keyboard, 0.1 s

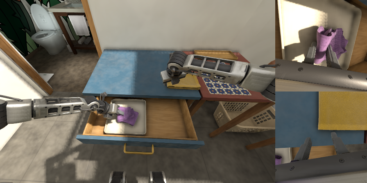R 188 422 425, 17 91 38, 96 -24 15, 52. L -109 585 312, 51 84 20, 86 -49 -17, 25. Base. Head 0 50. Camera 624, 0 77 64, 100 0 0

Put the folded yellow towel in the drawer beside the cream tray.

R> d5 f4 w22 i1 e4 z3 L> a4 r7 s1 z9
